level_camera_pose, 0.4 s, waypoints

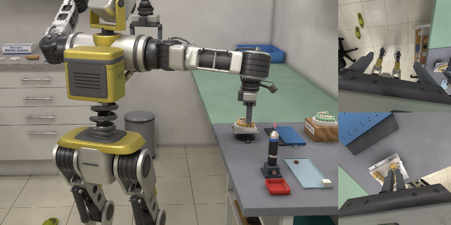R 304 528 1469, 0 100 -1, -22 -1 -98, 9. L -99 278 1755, 0 100 0, 95 0 -30, 110. Base. Camera 612, 0 32 95, 100 0 0
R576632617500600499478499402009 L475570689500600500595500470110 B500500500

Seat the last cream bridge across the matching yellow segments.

R576632617500600500478500402014 L475569689
